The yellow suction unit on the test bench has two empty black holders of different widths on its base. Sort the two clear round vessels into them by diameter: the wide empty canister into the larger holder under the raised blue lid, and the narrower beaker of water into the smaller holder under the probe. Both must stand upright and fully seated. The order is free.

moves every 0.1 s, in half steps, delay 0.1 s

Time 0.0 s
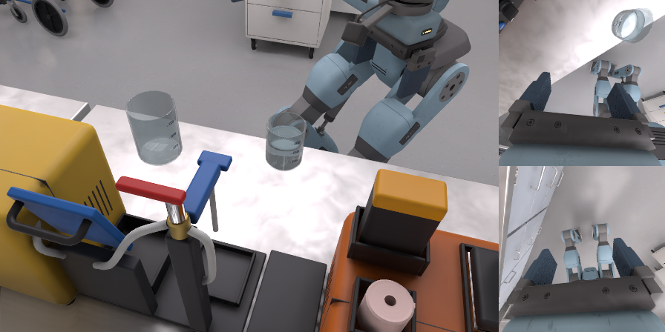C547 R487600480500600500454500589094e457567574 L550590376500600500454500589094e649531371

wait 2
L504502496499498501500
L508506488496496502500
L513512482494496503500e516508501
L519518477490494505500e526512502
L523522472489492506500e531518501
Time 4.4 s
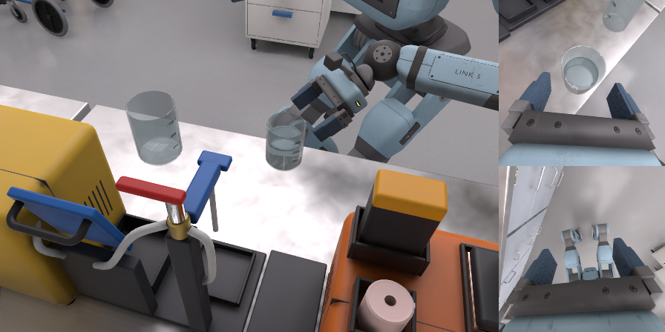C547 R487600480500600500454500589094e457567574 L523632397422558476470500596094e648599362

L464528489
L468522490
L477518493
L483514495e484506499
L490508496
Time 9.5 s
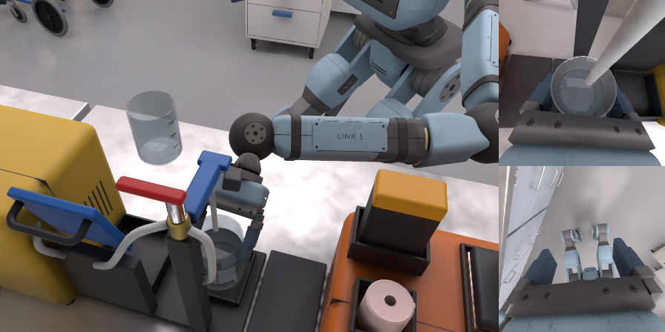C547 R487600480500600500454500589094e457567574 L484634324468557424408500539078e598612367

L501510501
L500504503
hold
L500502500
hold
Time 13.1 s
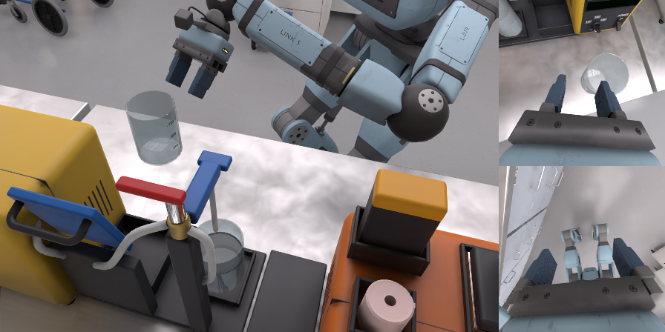C547 R487600480500600500454500589094e457567574 L465612402454571446424500566050e569611380

L495498506
hold
L500500500
hold
hold
L495508493
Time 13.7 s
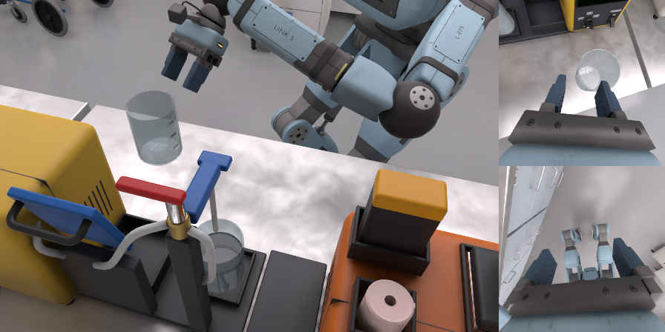C547 R487600480500600500454500589094e457567574 L464612404453571447425500567050e568611381

L490516488
L482528481
L476538473
L473542470
L473542470
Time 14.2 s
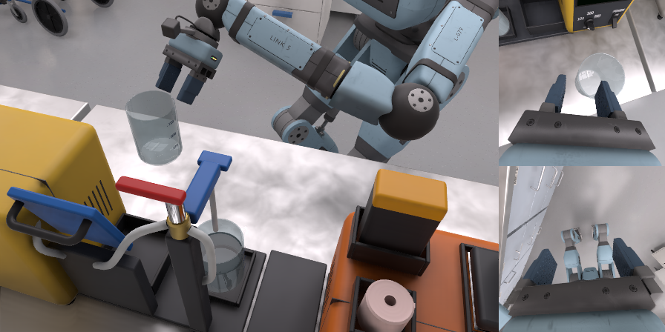C547 R487600480500600500454500589094e457567574 L459619399453571447425500566050e568613382

L478536474
L481528480
L485522484
L490516488
L495508493
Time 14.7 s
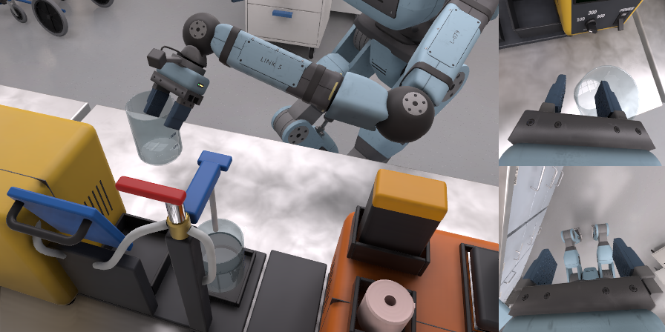C547 R487600480500600500454500589094e457567574 L454627393453571447425500567050e567615383

L499502499
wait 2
L500500500500500500460
L500500500500500500460
L500500500500500500460
L500500500500500500465
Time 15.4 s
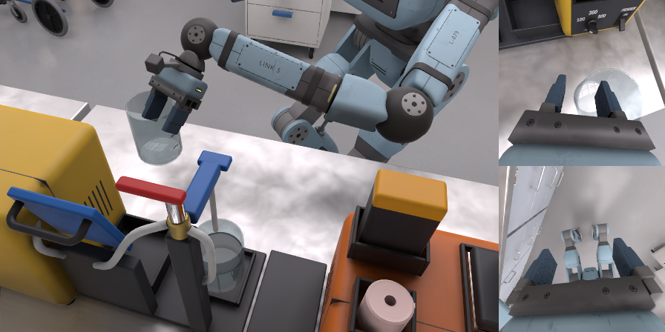C547 R487600480500600500454500589094e457567574 L453628392453571447425500567031e567616383

hold
hold
hold
hold
L500490500e498488496
L500474500
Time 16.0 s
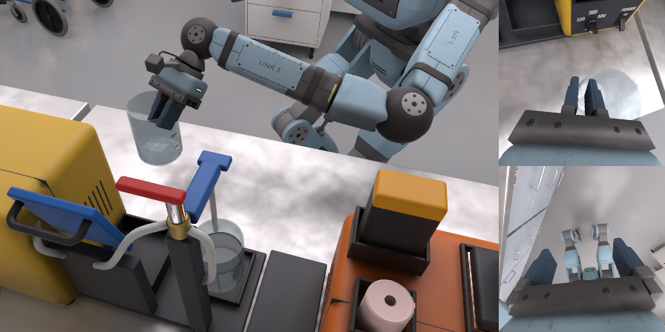C547 R487600480500600500454500589094e457567574 L453627392453571447425500567014e567615383

L507454498
L517440499500498500500
L536438493500496500500
L556446489500494500500
L574458481500490500500e547486464
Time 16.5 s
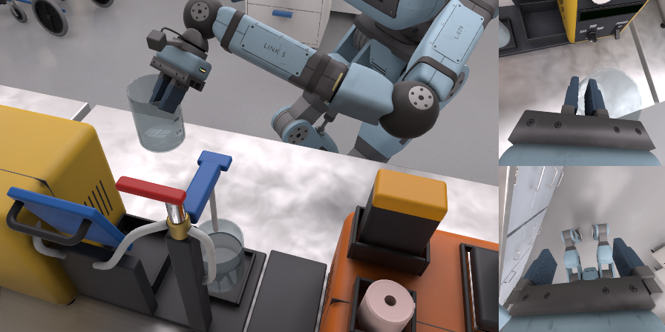C547 R487600480500600500454500589094e457567574 L457615391454571447425500566014e568611380

L584470474500490500500
L573480459500488500500
L550488443500486500500
L517498426501488499500
L489506414501488499500
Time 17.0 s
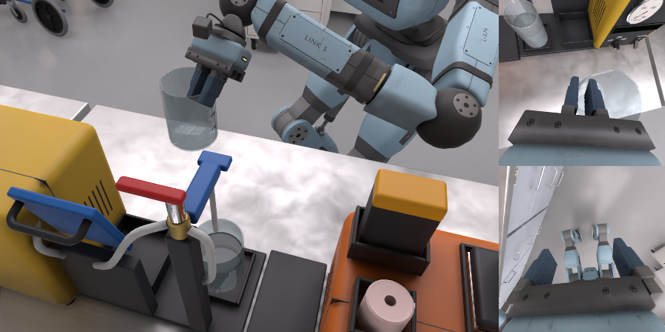C547 R487600480500600500454500589094e457567574 L476607382459570442418500558014e582608372

L472510409500490500500e497486497
L465512408499490501500e489486500
L463510410499490501500e482488505
L462510411500490500500
L463510410500490500500
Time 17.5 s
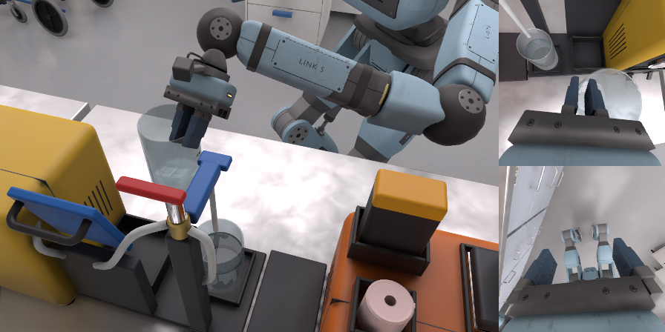C547 R487600480500600500454500589094e457567574 L468611354466571438412500548014e578605372

L463510410499490501500
L465510414499492501500
L467510421499492501500
L475506439499494501500
L483504460499496501500
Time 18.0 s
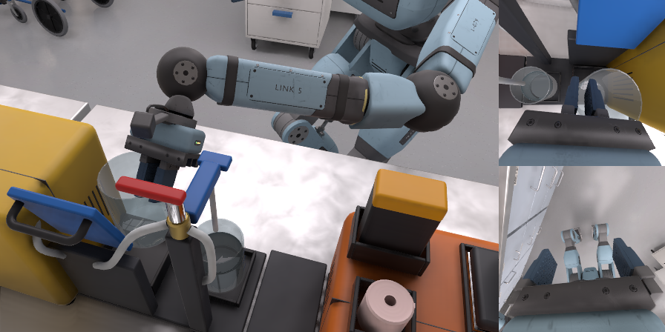C547 R487600480500600500454500589094e457567574 L459614331472571435408500540014e568601377

L491500481
L497500494
hold
hold
hold
L499504501
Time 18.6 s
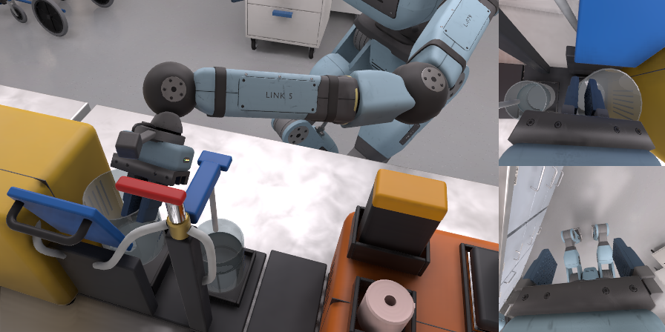C547 R487600480500600500454500589094e457567574 L457614327472571435408500539014e566600378

L497510503
L499518501
L499524501
L500526500e501504499
L500524500
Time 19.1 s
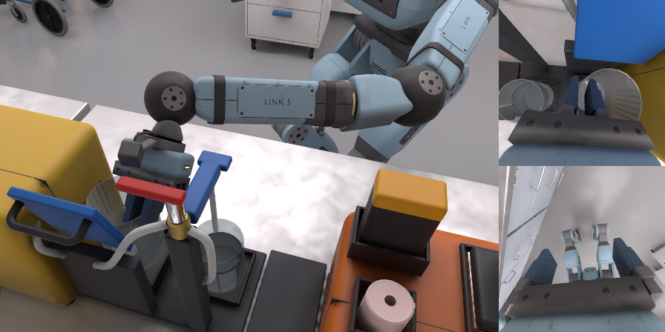C547 R487600480500600500454500589094e457567574 L457620327473571435408500539014e566602379

L500520500
L499520501
L500514500
L500510500
L500506500
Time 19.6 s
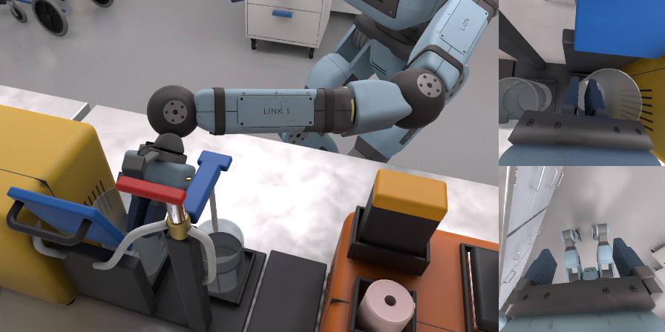C547 R487600480500600500454500589094e457567574 L457624327472571435408500539014e567603379

hold
hold
hold
L500504500500500500528
hold
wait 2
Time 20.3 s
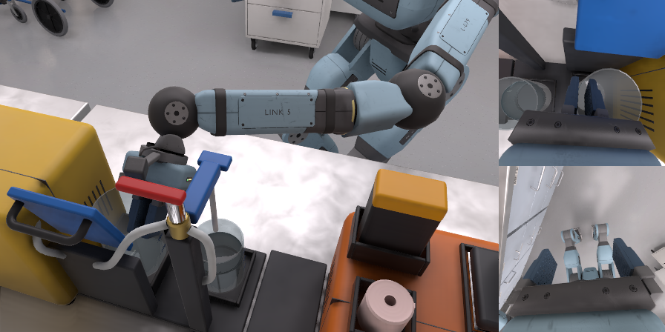C547 R487600480500600500454500589094e457567574 L457625327472571435408499539028e567604379

hold
hold
L502494504
L505488510
L508480518
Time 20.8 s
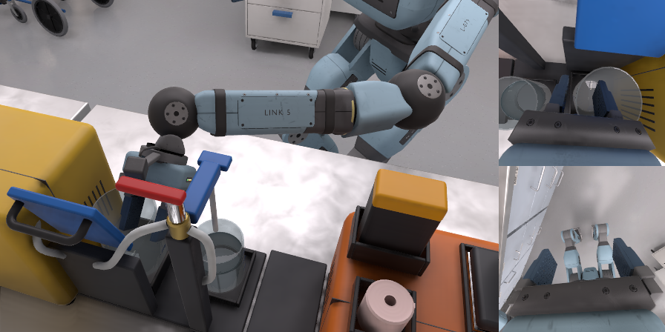C547 R487600480500600500454500589094e457567574 L457624327472571435408500539042e567604379

L511472526
L514460535
L519450544
L522442553501500499540
L525438556501500499540e514482485
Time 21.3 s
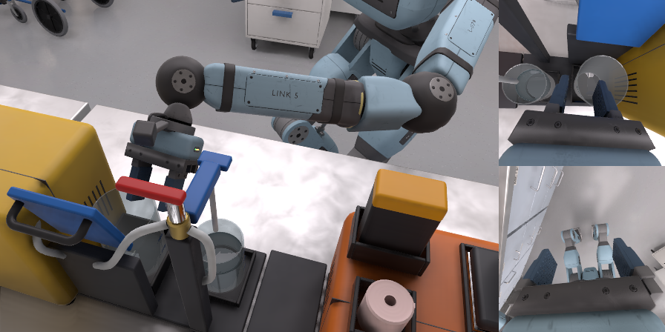C547 R487600480500600500454500589094e457567574 L461614338472571435408500539042e572603375

L524438557500498500540
L522442553500500500540
L517452543500500500527
L513466531
L508480518
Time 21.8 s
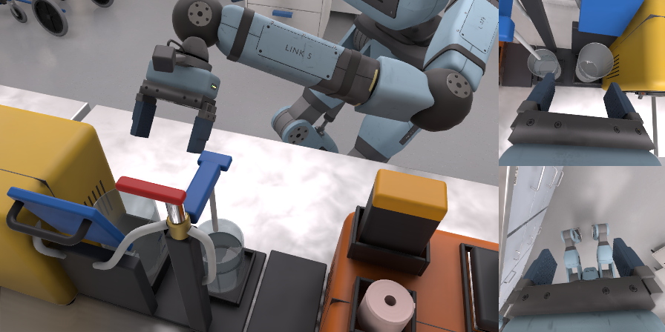C547 R487600480500600500454500589094e457567574 L467599350472570435408500539082e574599373

L503492508
L500498503
hold
hold
hold
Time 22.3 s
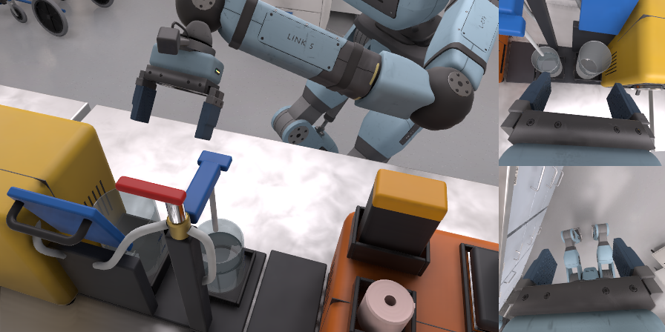C547 R487600480500600500454500589094e457567574 L468596353472571435408500539094e574599373

hold
hold
hold
hold
hold
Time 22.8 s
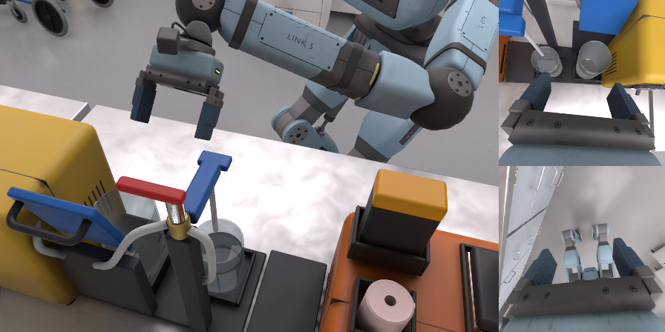C547 R487600480500600500454500589094e457567574 L468596353472571435408500539094e574599373

done
